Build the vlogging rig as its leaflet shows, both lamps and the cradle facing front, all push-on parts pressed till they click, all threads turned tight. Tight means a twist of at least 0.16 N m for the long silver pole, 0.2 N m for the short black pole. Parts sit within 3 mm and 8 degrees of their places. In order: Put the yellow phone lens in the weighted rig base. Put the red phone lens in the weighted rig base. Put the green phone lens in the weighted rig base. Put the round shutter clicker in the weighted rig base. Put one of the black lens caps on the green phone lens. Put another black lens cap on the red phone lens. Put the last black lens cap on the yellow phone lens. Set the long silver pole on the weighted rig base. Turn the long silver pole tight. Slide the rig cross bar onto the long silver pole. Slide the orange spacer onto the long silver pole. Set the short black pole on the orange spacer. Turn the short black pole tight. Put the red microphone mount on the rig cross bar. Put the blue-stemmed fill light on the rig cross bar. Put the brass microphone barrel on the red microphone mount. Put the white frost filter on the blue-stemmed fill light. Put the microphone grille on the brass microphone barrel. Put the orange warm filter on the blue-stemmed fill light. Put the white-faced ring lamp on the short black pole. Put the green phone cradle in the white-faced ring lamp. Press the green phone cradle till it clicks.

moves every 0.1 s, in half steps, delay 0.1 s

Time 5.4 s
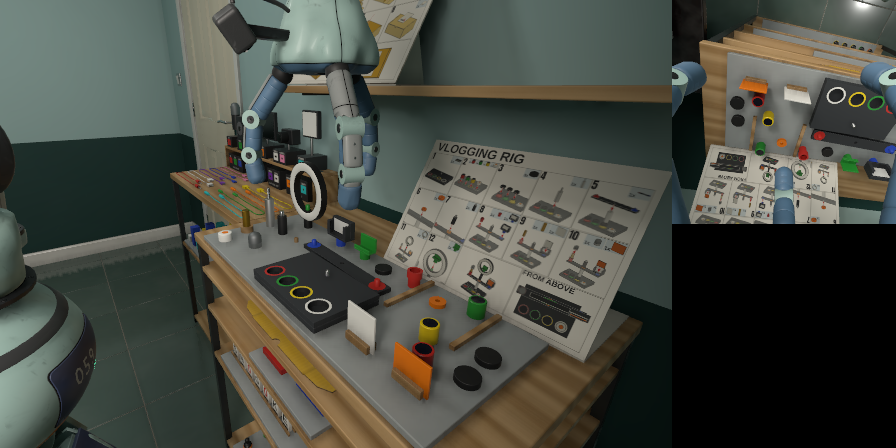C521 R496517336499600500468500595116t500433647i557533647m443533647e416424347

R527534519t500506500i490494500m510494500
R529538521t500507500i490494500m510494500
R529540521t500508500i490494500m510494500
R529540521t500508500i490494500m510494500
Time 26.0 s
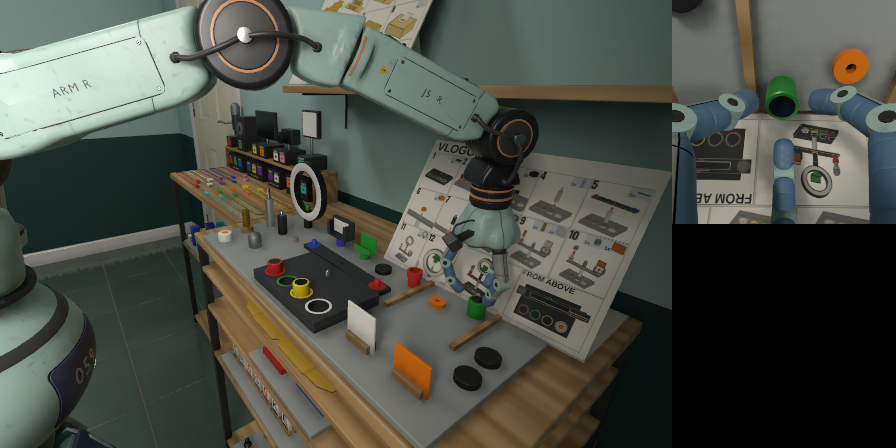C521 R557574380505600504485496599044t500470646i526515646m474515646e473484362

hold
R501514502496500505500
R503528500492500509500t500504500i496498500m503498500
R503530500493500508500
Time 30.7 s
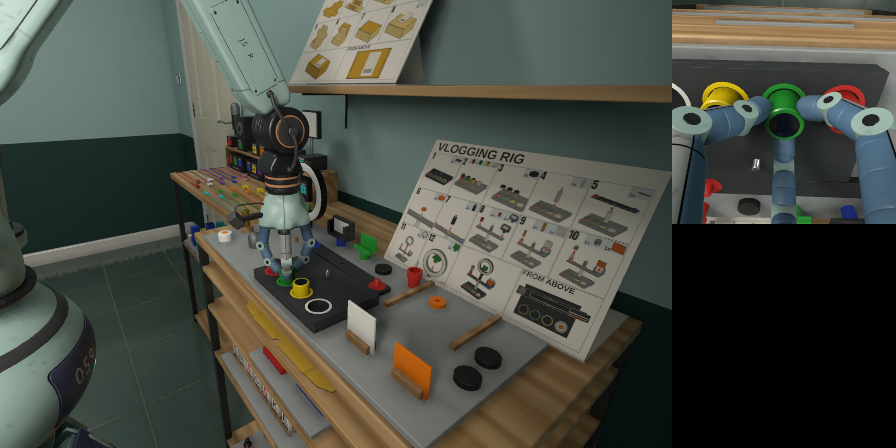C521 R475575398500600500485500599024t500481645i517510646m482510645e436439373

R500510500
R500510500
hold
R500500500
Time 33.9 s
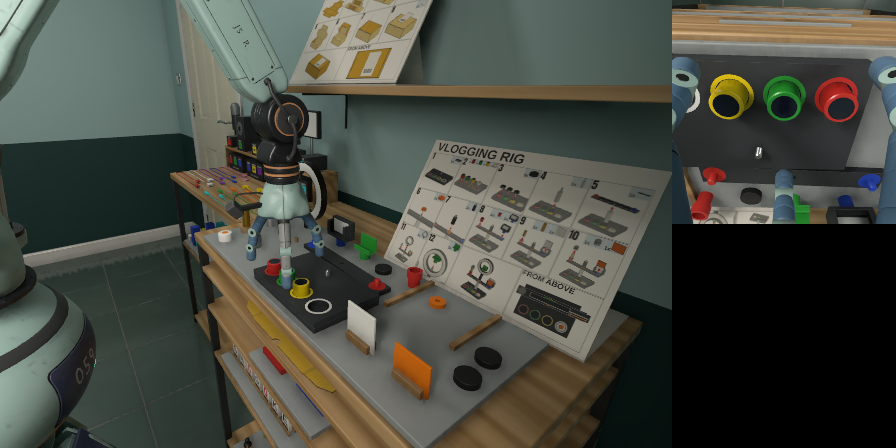C521 R475570398500600500485500599142t500420648i569540647m431540647e433436371

Rt500498499
hold
R495500504t500511500i490494500m509494500
R485500514t500513500i489494500m511494500
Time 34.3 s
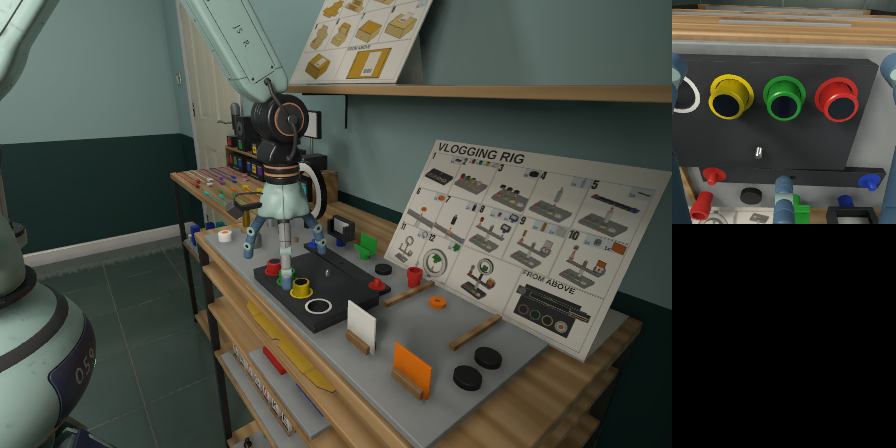C521 R474570398500600500485500599142t500420647i569540647m431540647e432436371

R470500526i490494500m510494500
R457502539t500507500i490494500m509495500
R447502549t500506500i490494500m510494500
R442500555t500505500i490494500m510494500
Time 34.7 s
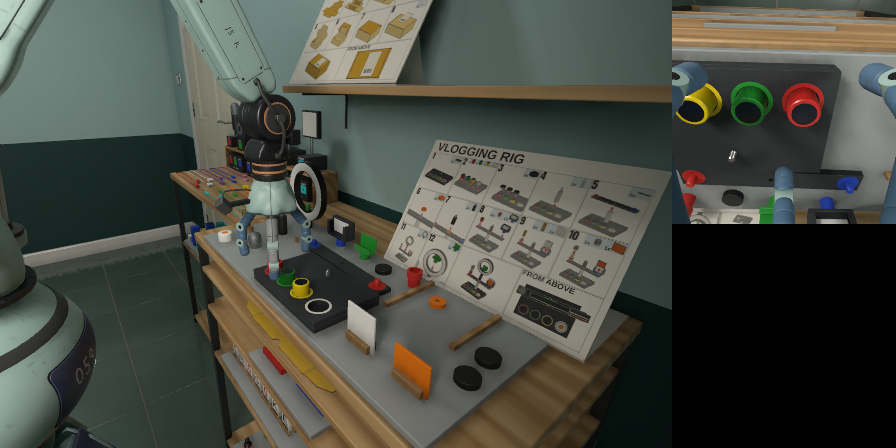C521 R466570406500600499485501599113t500434647i555531647m445532647e429435375

R438500561501500502500t500506500i490494500m510494500
R438500563t500507500i490494500m510494500
R441498564t500508500i490494500m510494500
R445498566t500508500i490494497m510494498
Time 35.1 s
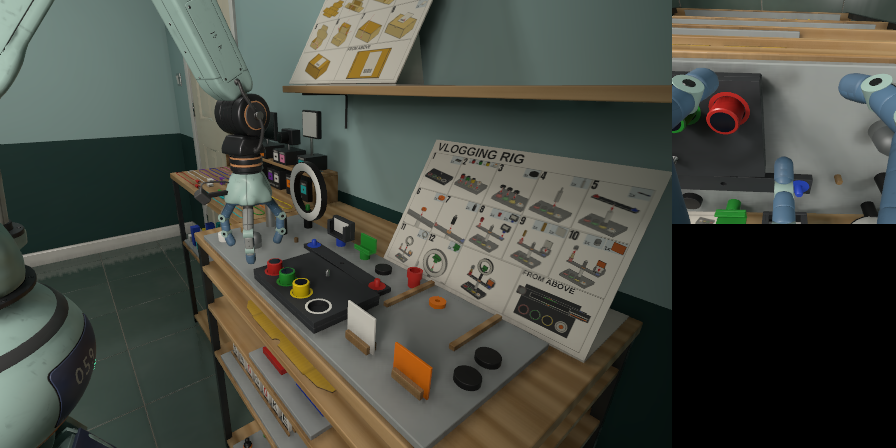C521 R452570420500600499486501599089t500442647i543525647m456525647e424435381

R446498567501502502500t500509499i489494492m510494493
R447498569501504502500t500509500i490494489m510494490
R448500570501504502500t500509500i495497493m509495488
R449504572501504502500t500512493i496498494m504498494
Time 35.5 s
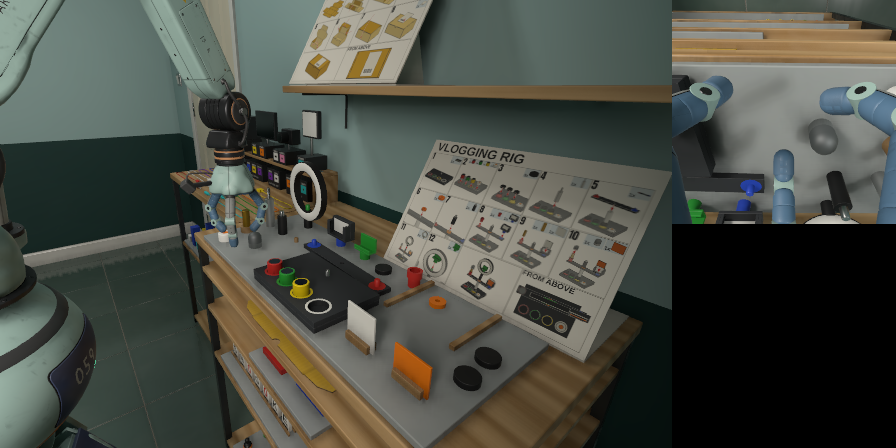C521 R441570435499600499488501599063t500453647i530517637m469517637e419437389

R453508574501506502500t500512490i497499496m503499496
R458516573503506500500t500512487m501499498
R465522565503506500500t500509495i496498497m505497496
R472526555500506500500t500499501i500500499m500500499
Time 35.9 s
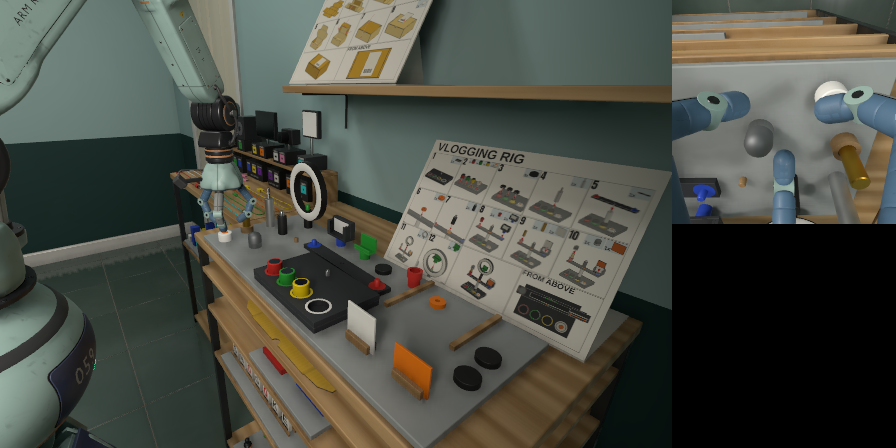C521 R431573450499600500492500600048t500468635i527516633m473516633e416442399

R479526542t500500499
R486522528t500502498i497498499m502499499
R492518519503502500500t500508497i490494495m510494495
R494514512t500500499i501500500m499500500
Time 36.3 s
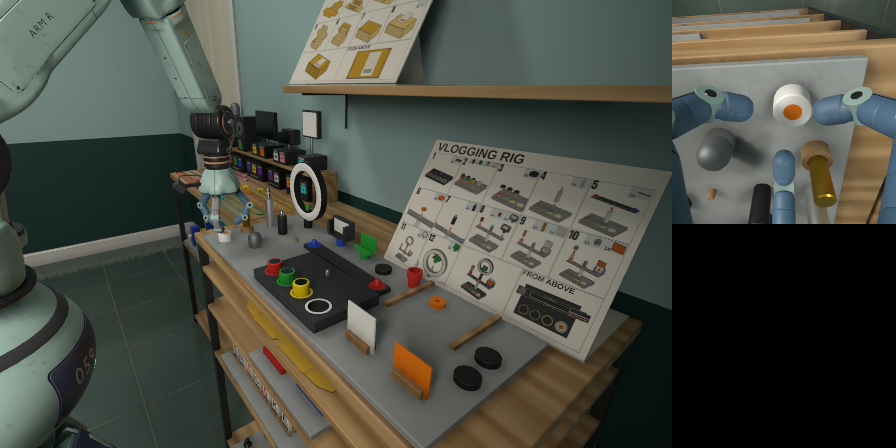C521 R428578457500600500494500600041t500470634i524514631m476514631e416447405

R496510508t500498499
Rt500497499m494504503
Rt500499499
hold
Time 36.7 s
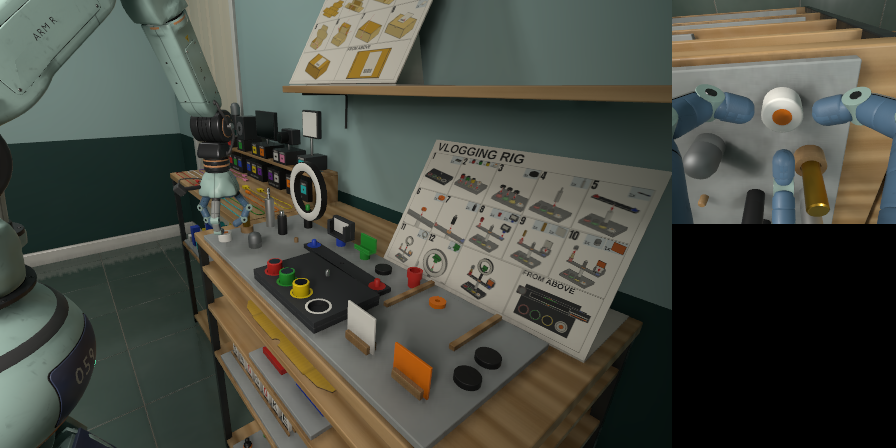C521 R427579458499600500495500600047t500468633i527516632m473516632e416448406

hold
R503514500
R503526500t500504500i496498501m504497501
R500526500m504497500
R500518500i496498500m504497500
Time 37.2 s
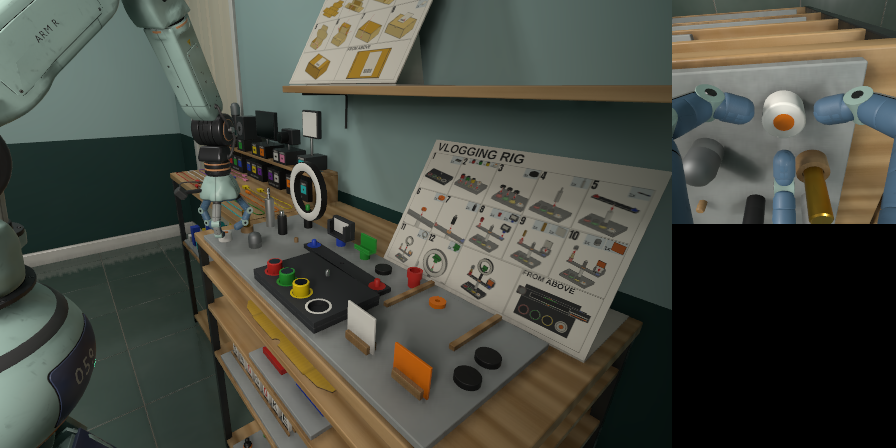C521 R428583458499600500495500600044t500470633i526515633m474515633e417450408

R500510500t500506500i495497500m505497500
Rt500506500i495497500m505498500
Rm505498500
Rt500503500i495497500m505497500
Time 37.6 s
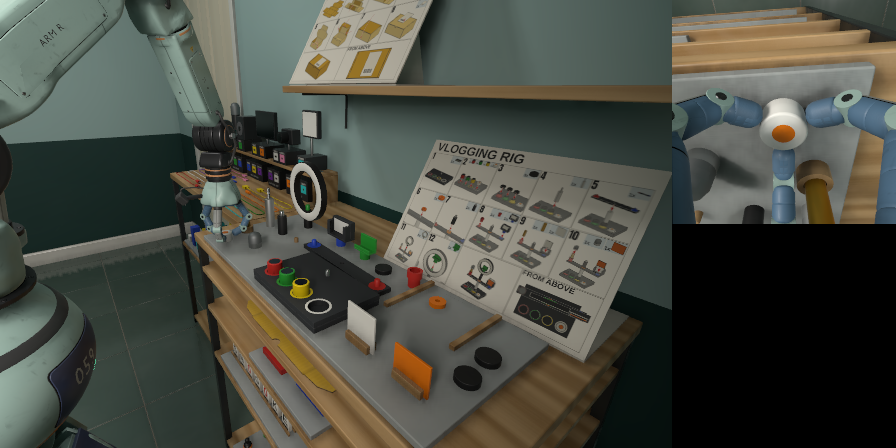C521 R428585458499600500495500600032t500476633i521512633m479512633e417451409

Rt500500499i496498498m503498498
R500500500497500500500t500505496i490494493m510494493
Rt500511493i484491488m516491488
Rt500512492i483491487m517491487
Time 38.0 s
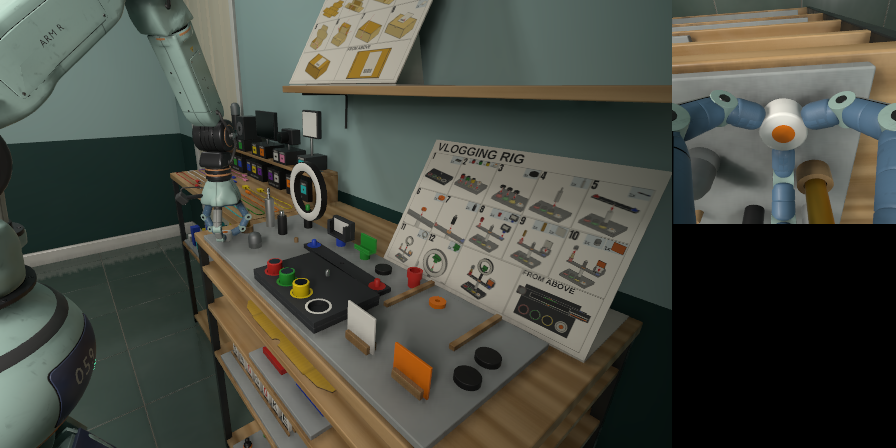C521 R428585458500600499495501600028t500477632i519510632m481510632e417451409

R502496499t500511493i484491489m516491489
R503480498
R507462492500498500500
R524440476500496500500
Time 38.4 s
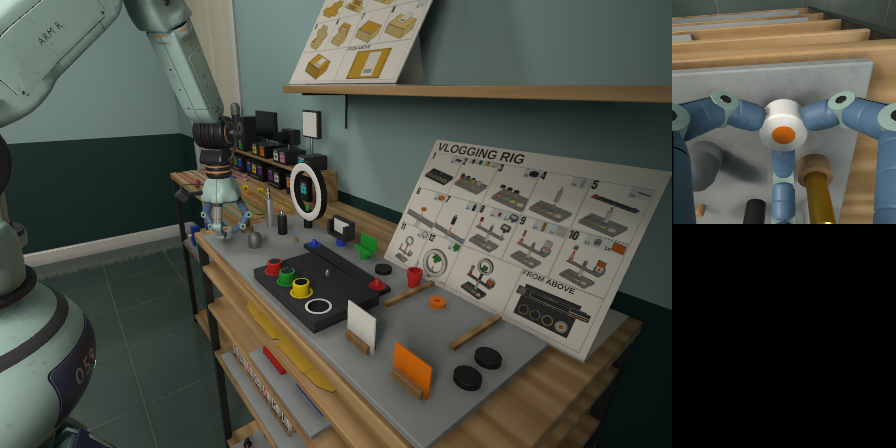C521 R429580458500600499494501600028t500478632i519511632m481510632e416448407

R543428457500494500500
R557430433500494500500
R567440413500492500500
R571456402500492500500
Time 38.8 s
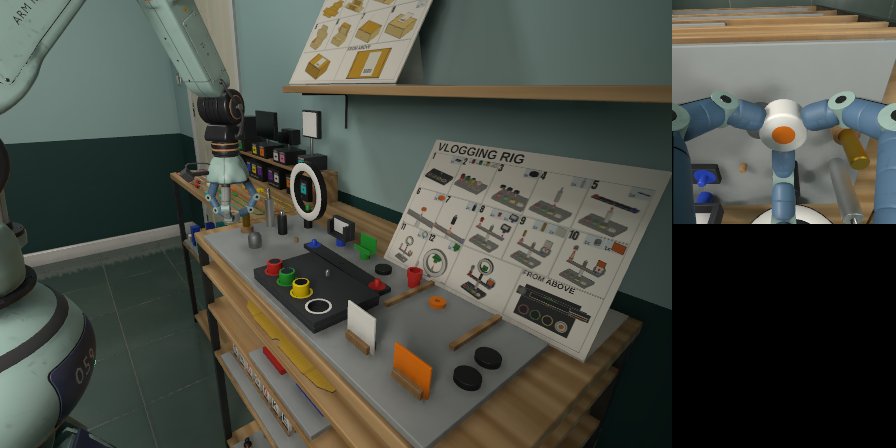C521 R440566444500600500489500599028t500478632i519511632m481510632e418437391

R573468398498492501500
R573476395497492500500
R570484395499492498500
R571494392499492498500
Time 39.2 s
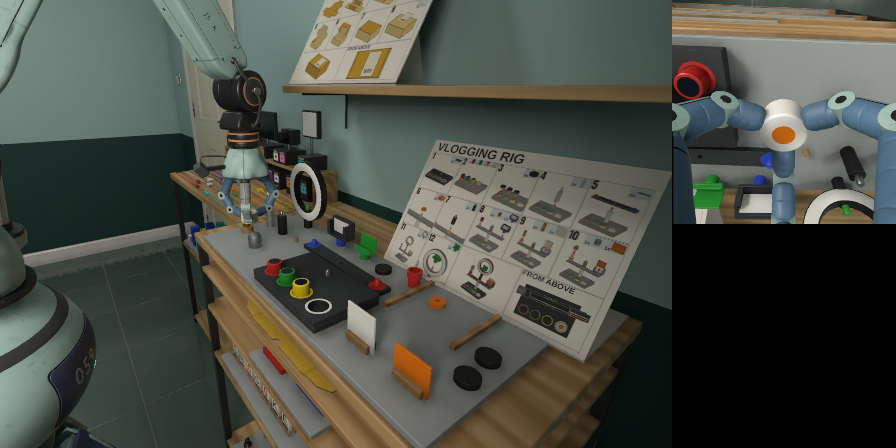C521 R456560421499600501483499598028t500478632i519511632m481510632e420432376

R571500392497492500500
R574506392497490500500
R572514394499490498500
R575524394499492498500
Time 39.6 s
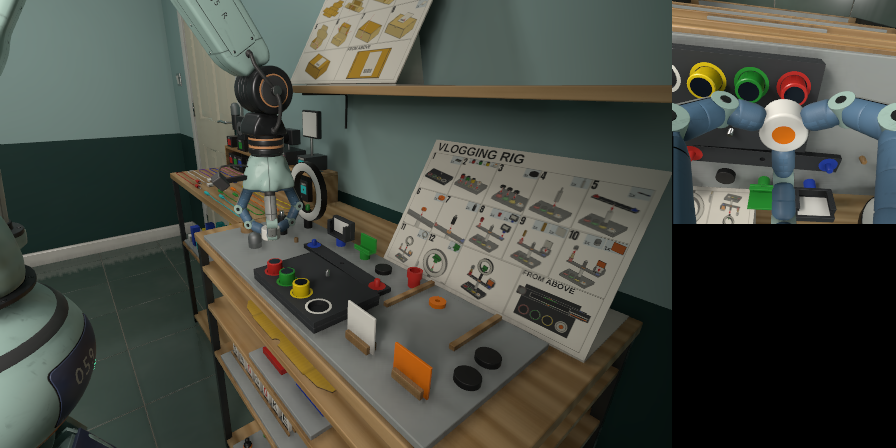C521 R471561398499600501476499597028t500478632i519511632m481510632e425431367

R574534400497492500500
R569544416496492498500
R559550436498492497500
R543548461499494498500
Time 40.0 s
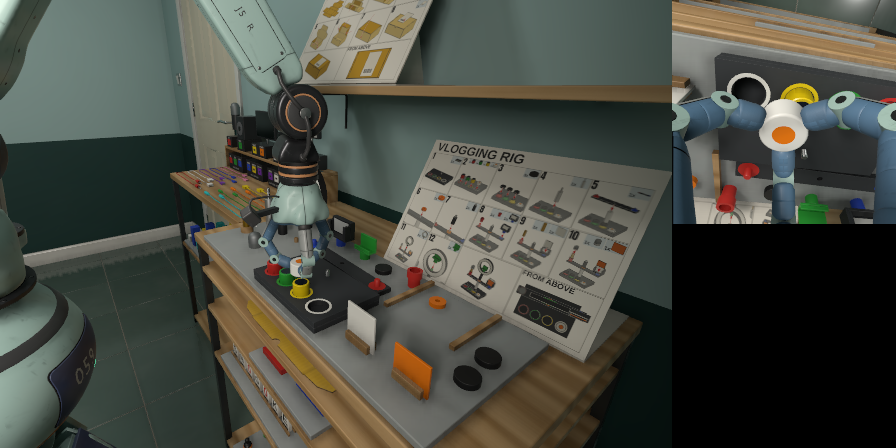C521 R486570379499600500470500595028t500478632i519511632m481510632e437437363

R529542482
R518532497
R510522503
hold
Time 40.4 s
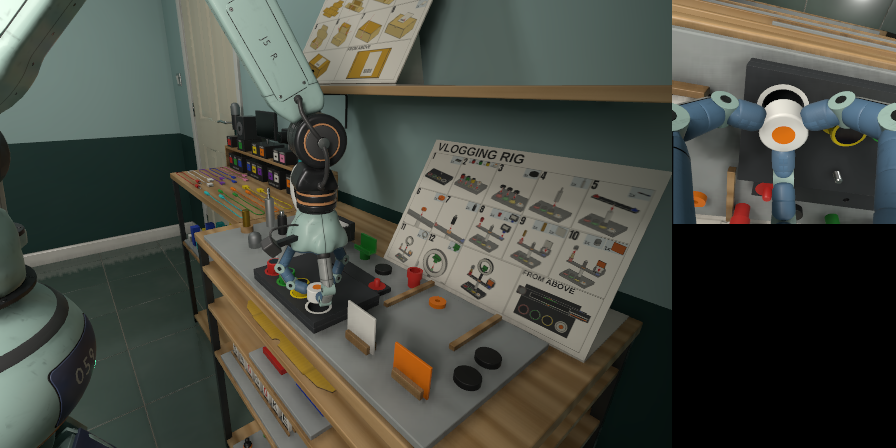C521 R490577377499600500469500595028t500478632i519511632m481510632e444442364

hold
R500500500
hold
R500502500
R500504500
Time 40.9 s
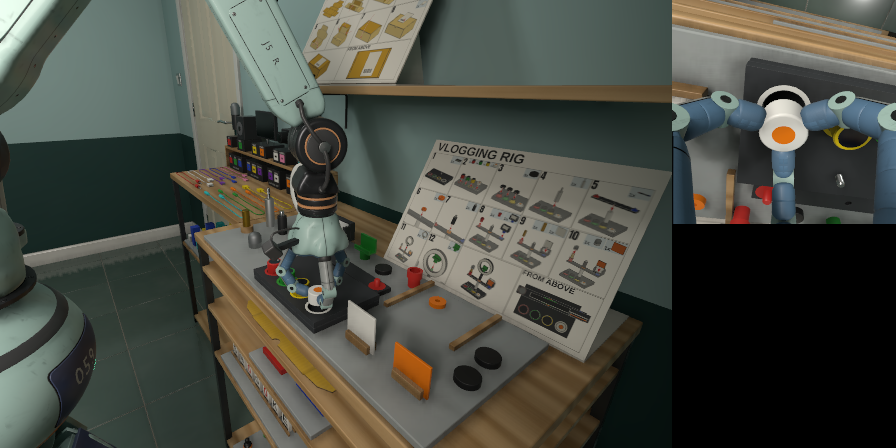C521 R490577377500600500469500595028t500478632i519511632m481510632e444442364

R500508500
R500510500
R500512500
R500512500
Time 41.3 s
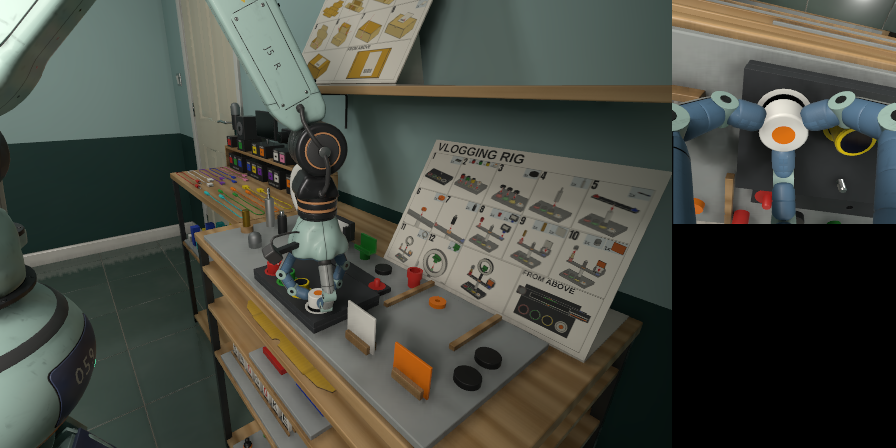C521 R490579377499600500469500595028t500478632i519511632m481510632e445443364

R500510500
R500508500
R500510500
R500510500
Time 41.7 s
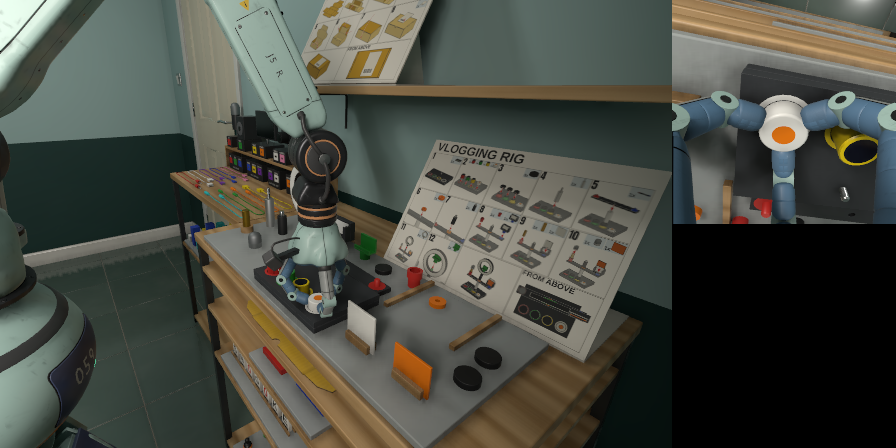C521 R490581377499600500469500595028t500478632i519511632m481510632e447445365

R500510500
R500500500
hold
hold
hold
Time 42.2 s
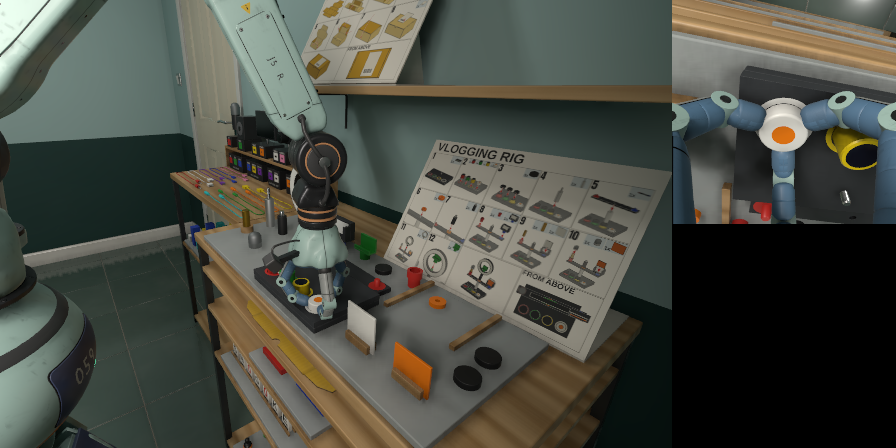C521 R490582377500600500469500595028t500477631i519510632m481510631e447445365

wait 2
Rt500509495i486491491m514492491
R500498500t500504498i494496497m506496497
Rt500499500i501500500m499500500
Rt500497500i502502500m498502500
Rt500495500i504503500m496503500
Rt500492501i507504500m493505500
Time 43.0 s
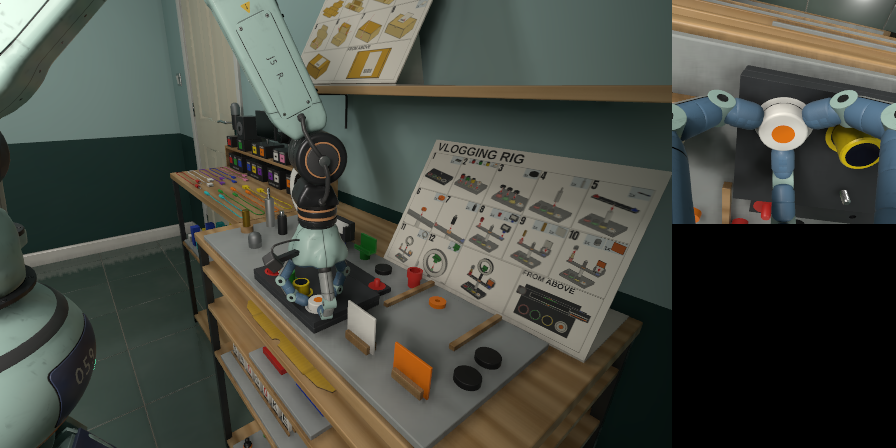C521 R490582377500600500469500595033t500474632i521512632m479512632e447445365

Rt500494500i506504500
Rt500497501
R500498500
R500480500i500500501
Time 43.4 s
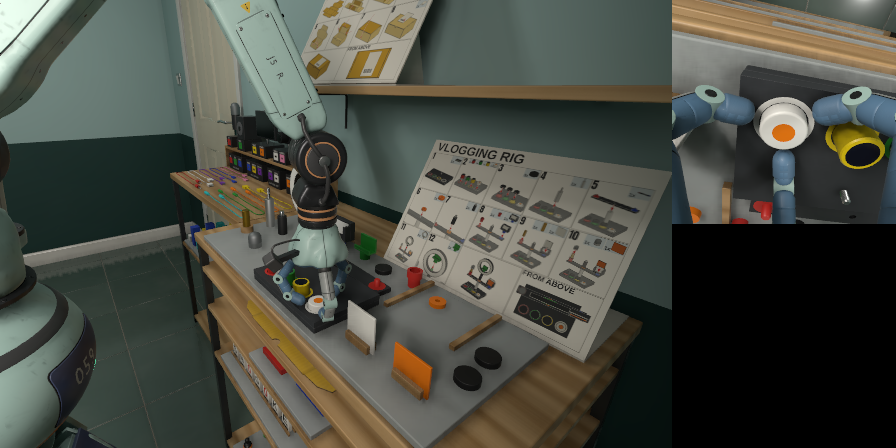C521 R490581377500600500469500595046t500469633i527515632m473515632e446445365

R502460503i500500501m500500501
R509438518
R519428538t500499500i501501500m499501501
R537444560500506500500
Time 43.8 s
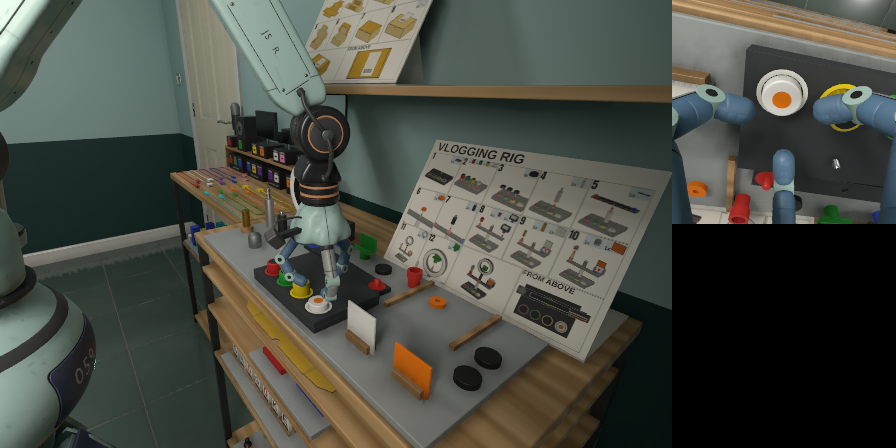C521 R492569381500600500469500595047t500469633i527516633m473516633e440439364

R551472579500510500500i501501500
R557502587500512500500
R559522589500514500500t500499501i501500501m499500501
R558534584501514502500
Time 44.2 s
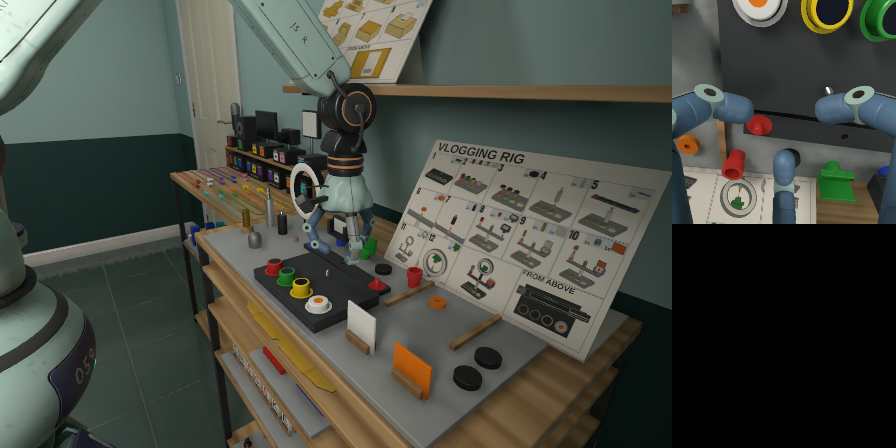C521 R504568400499600499478501597049t500468633i528516633m472516633e446447373

R560540580503514500500
R558546572502514499500
R553548562502514499500
R543540543502512499500
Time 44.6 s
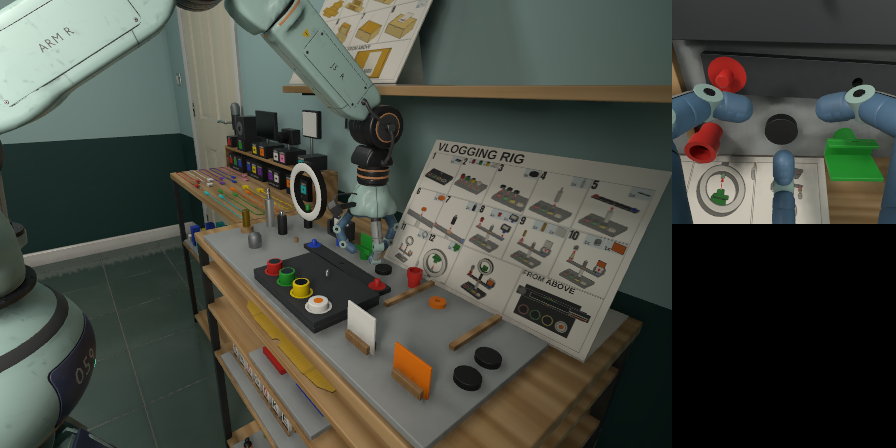C521 R517577415498600499488501599050t500467634i529516634m471516634e456463382

R534532524502510499500
R522520506500506497500
R515514496500504497500
R509506495502502499500
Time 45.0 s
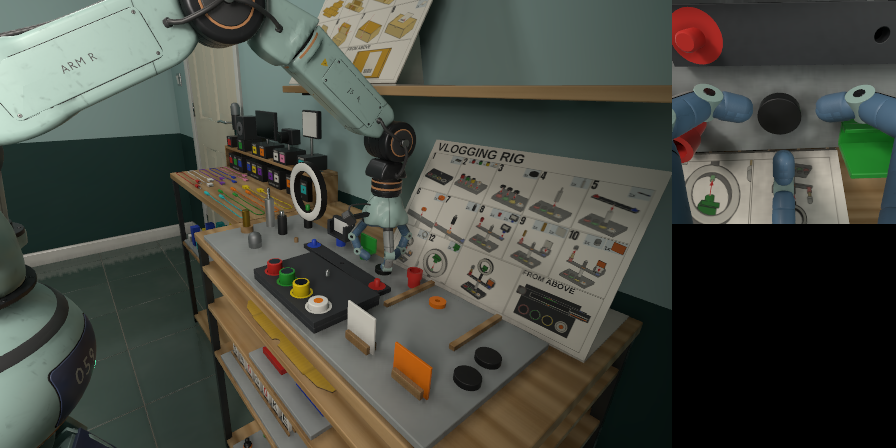C521 R522582418499600499494501600050t500467634i529516634m471516634e460471384

hold
hold
hold
R498512501
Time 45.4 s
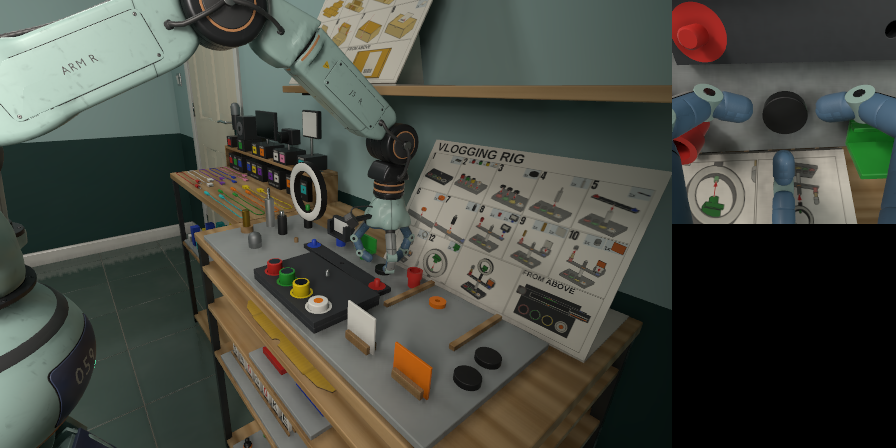C521 R523583418499600500494500600050t500467634i529516634m471516634e460471384

R498524501t500505499i495498499m504498499
R500524500
R500518500i496498499m504498499
R500512500i495497499m505497499
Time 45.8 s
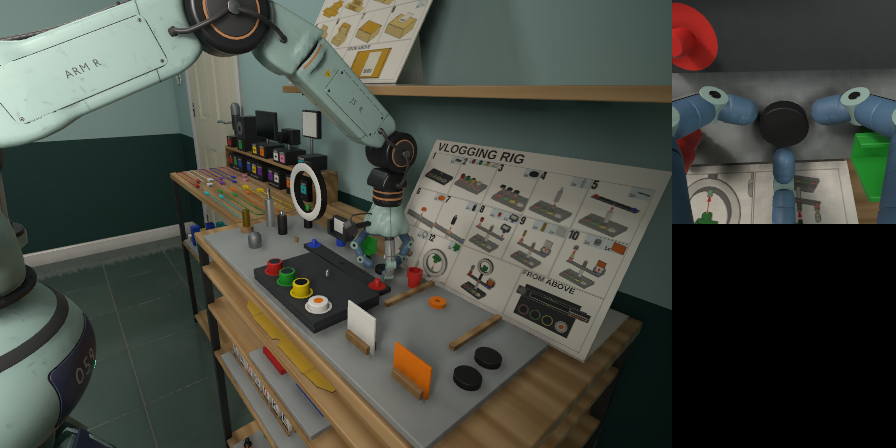C521 R523587418499600500494500600042t500472633i525515633m474515633e461473384

Rm505497500
Rt500505500i496497500
Rt500506500i496498500m504498500
Rt500505500i496498500m504498500
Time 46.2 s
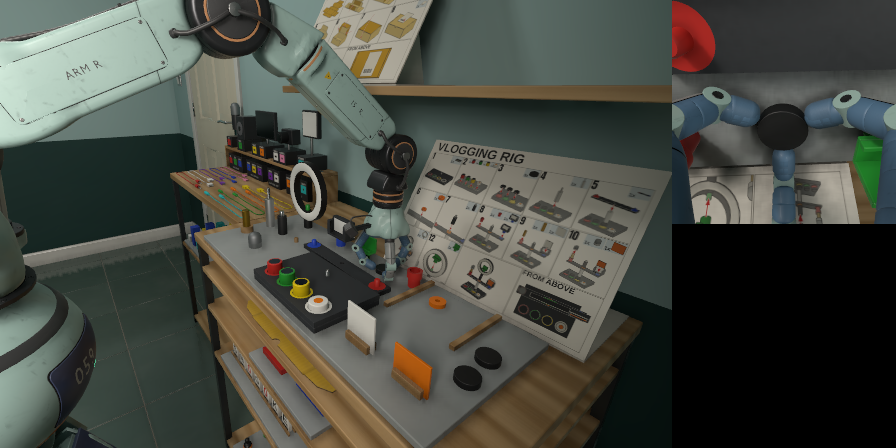C521 R523587418500600500494500600034t500475633i521512632m478513633e461474384

Rt500499500i499500500m501500500
Rt500504497i492495495m509495495
Rt500511493i484491489m517490489
R499500498t500516490i479488484m521488484
R498484497i480489486
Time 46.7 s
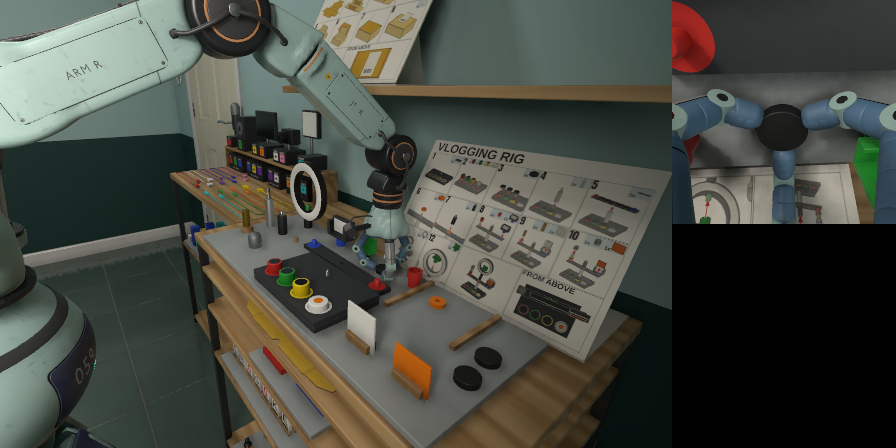C521 R523588418499600500494500600030t500476632i519511631m480512632e461474384

R494466495t500515492i481489486m520489486
R476452488500498500500
R454444480
R434452473500496500500
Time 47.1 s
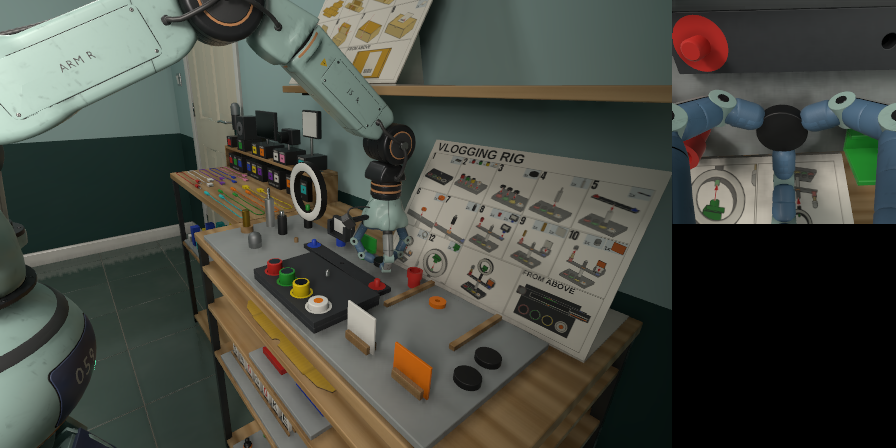C521 R519580416500600500493500600030t500476632i519511631m480512632e456463382

R418464470500494500500
R413478469
R412488467498496501500
R410496466498494501500
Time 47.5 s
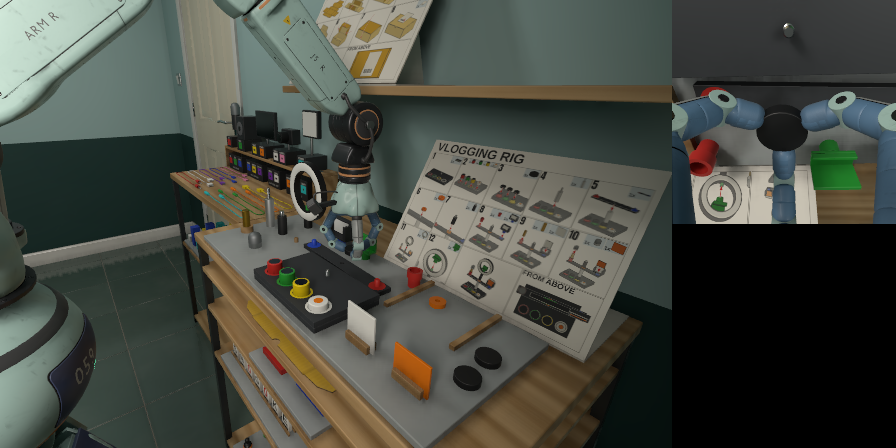C521 R501573410500600500490500599030t500476632i519511631m480512632e445448377

R410500466
R420504468500496503500
R430506471500496503500
R448506475
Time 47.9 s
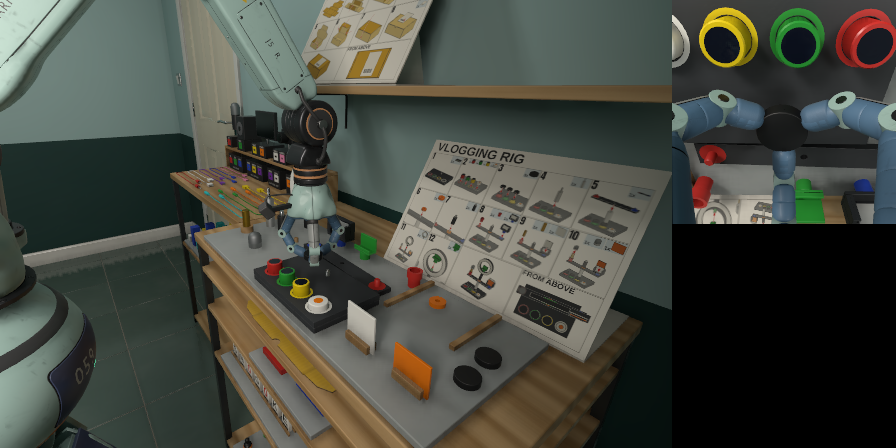C521 R483573402500600500486500599030t500476632i519511631m480512632e437440374

R463506481
R477506487500498500500
R485506491
R492502493
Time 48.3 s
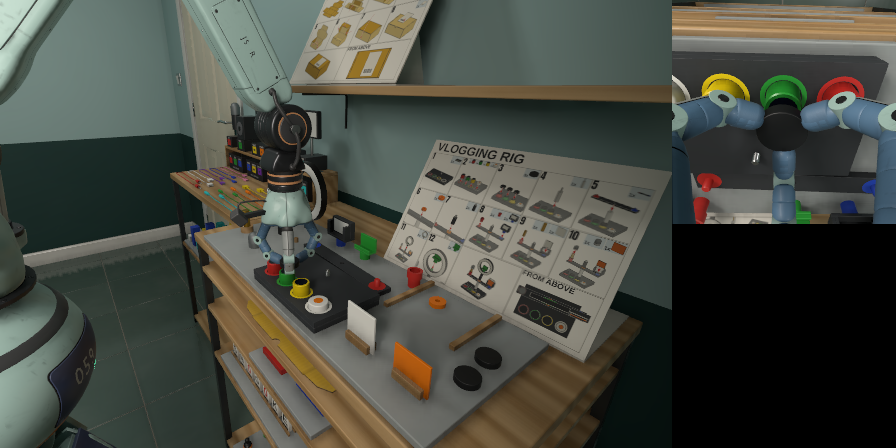C521 R475574398500600500485500599030t500476632i519511631m480512632e435438373

hold
R500500500
Rt500514491m520488485
hold
R500504500498500501500
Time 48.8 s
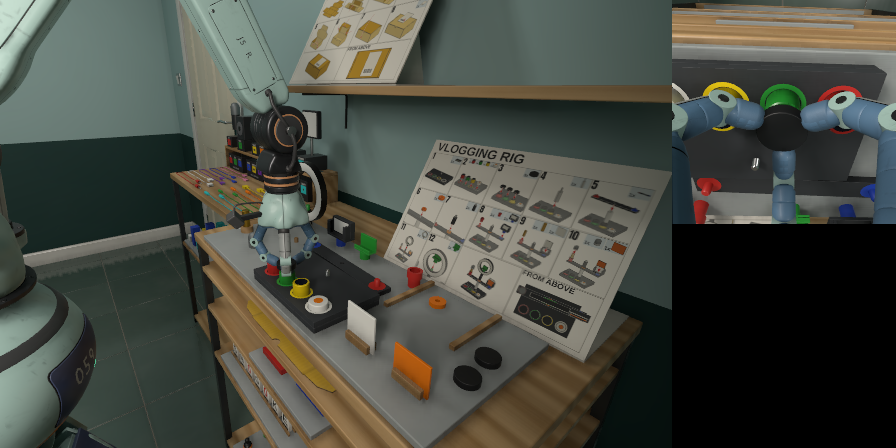C521 R474574398500600500485500599030t500476632i519511631m480512632e435438373

R501508502497500500500
R501510502
R500510500
R500510500
